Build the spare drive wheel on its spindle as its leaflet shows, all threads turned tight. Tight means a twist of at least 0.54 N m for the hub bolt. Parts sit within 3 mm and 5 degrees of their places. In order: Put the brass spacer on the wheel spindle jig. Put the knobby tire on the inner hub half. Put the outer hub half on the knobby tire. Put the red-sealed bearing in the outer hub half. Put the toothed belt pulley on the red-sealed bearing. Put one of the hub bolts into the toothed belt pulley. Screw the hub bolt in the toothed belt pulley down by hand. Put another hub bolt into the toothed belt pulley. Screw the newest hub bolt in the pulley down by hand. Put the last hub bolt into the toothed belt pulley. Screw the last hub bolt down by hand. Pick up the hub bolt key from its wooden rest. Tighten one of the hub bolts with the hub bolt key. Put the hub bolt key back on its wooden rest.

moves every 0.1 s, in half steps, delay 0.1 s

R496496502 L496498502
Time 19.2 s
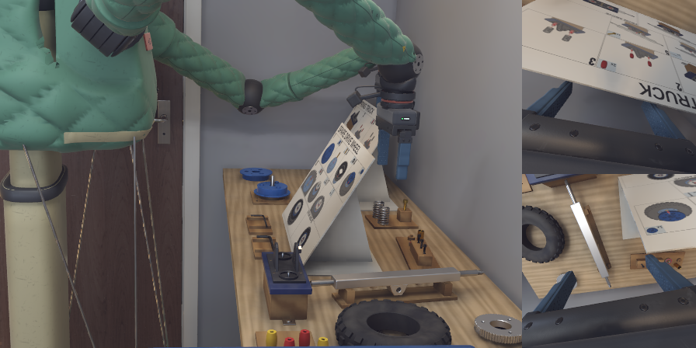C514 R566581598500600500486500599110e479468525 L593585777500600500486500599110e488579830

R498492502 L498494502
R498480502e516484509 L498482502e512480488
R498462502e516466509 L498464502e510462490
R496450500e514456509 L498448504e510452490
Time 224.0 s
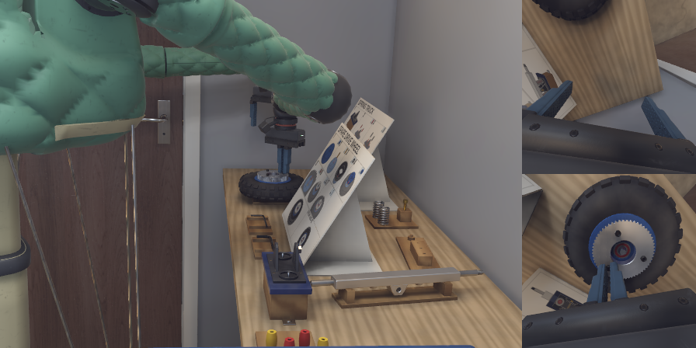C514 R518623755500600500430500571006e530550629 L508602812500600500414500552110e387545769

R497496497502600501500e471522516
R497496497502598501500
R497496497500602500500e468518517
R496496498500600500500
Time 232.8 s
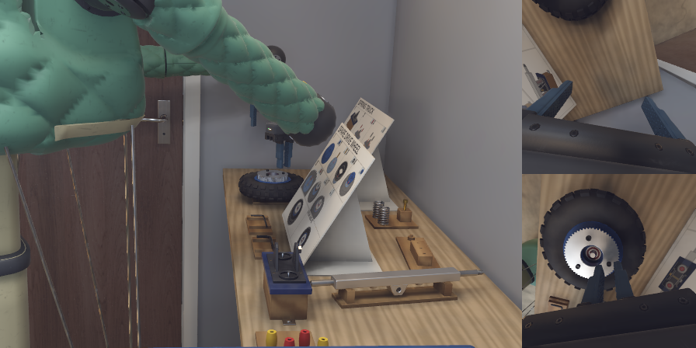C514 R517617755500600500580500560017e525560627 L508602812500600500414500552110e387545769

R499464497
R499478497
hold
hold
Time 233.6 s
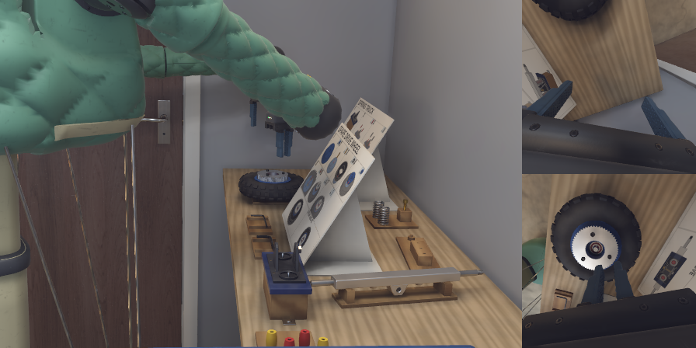C514 R517611755500600500580500560017e529554627 L507602812500600500414500552110e387545769

Re520440524
Re517438525
Re513440525
Re508442526
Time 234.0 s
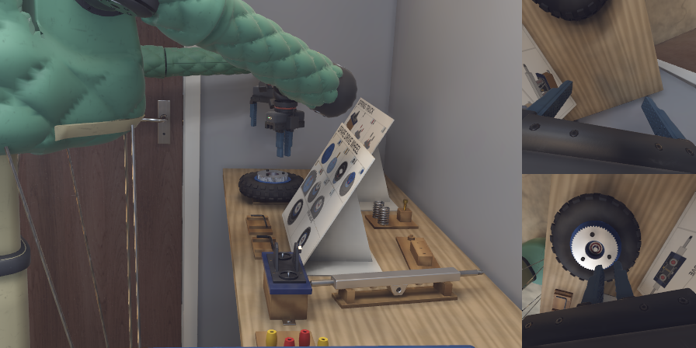C514 R517611755500600500580500561017e536541629 L508602812500600500414500552110e387545769

Re505442528
Re501440531
R502496496
Re486490522
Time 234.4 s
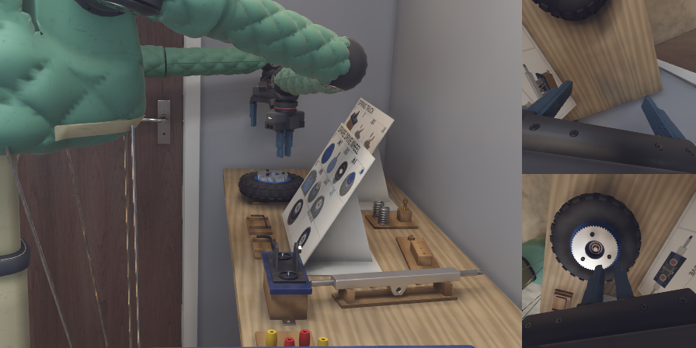C514 R518611755500600500580500561017e540529632 L507602812500600500414500552110e387545769

hold
hold
hold
R497496492500496500507
R495498472500478500500
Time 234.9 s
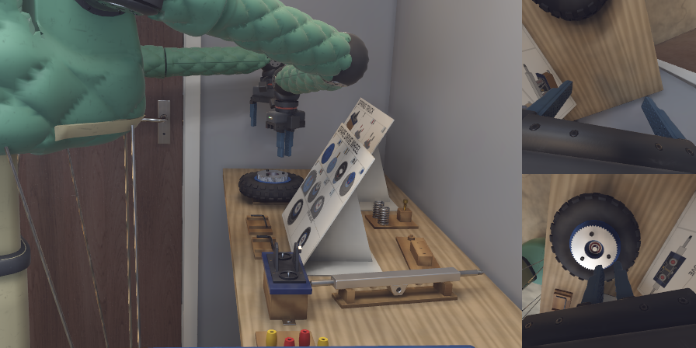C514 R517611755500600500579500561017e540528632 L508602812500600500415500552110e387545769

R492500450500458500500
R489502432500442500500
R489504423500432500500e529500460
R488504420500428500500e531492461
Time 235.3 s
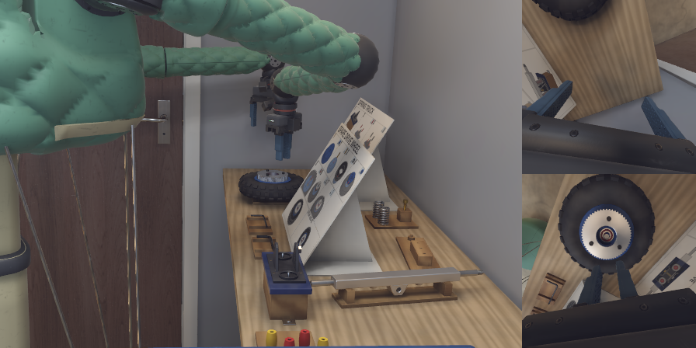C514 R516612744500600500554500584024e548527621 L508602812500600500415500552110e387545769

R485504421499428502500e528494462
R486506419499428502500e527498459
R486504419499428502500
R486504419500428500500
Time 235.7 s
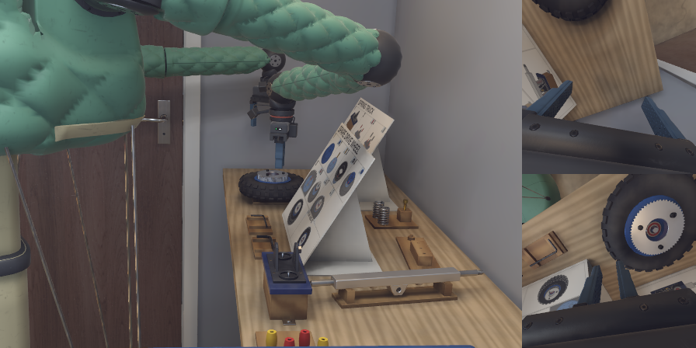C514 R513614727500600500501500600024e557524609 L507602812500600500414500552110e387545769

R488504420500428500500e522492461
R488504420497428501500e521486463
R486504419497428501500e521486463
R486504419500428500500e520490461
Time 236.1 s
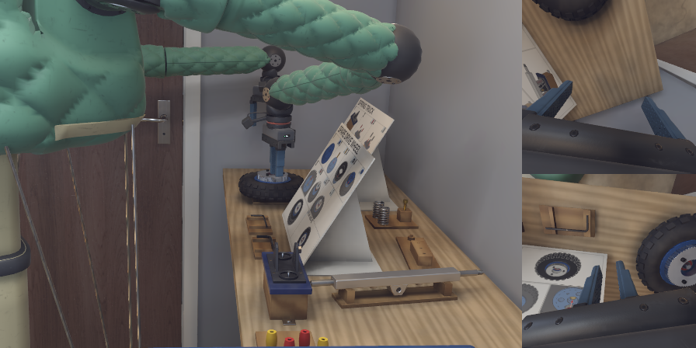C514 R510615709500600500448500586024e563520598 L508601812500600500414500552110e387545769

R487504422500430500500e519486462
R489510423497428501500
R490516430497428501500
R491526446500428500500e505498485
